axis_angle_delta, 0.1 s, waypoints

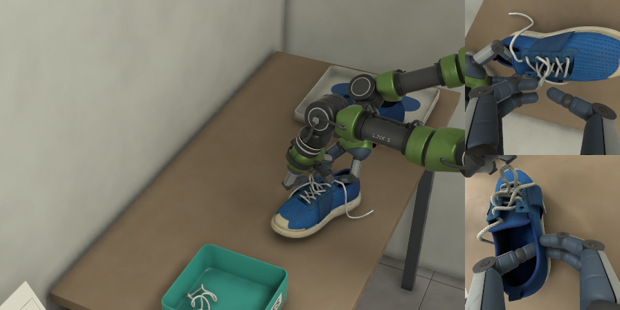R 488 16 55, 37 55 -75, 82 -57 -1, 1, tips 0 -11 127, 12 5 128, -12 9 132. L 508 96 116, 7 -49 -87, 52 76 -39, 11, tips 0 15 128, 12 -15 129, -12 -13 130. Base. Camera 23 1437 1213, 37 -72 -59, -89 -45 -1

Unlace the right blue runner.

right position: -0.5 -0.2 -0.7; rotation: 0.11 -0.34 0.94 0.8; gripper: 0.0; thumb: 0.0 1.4 -0.9; index: 0.0 -1.0 -0.6; middle: 0.0 -1.5 -1.0
left position: -1.0 0.6 2.3; rotation: 0.21 0.97 0.14 6.0; gripper: 3.5; thumb: 0.0 1.2 0.1; index: 0.0 -1.1 0.1; middle: 0.0 -1.2 0.0
base: 0.0 0.0 0.0
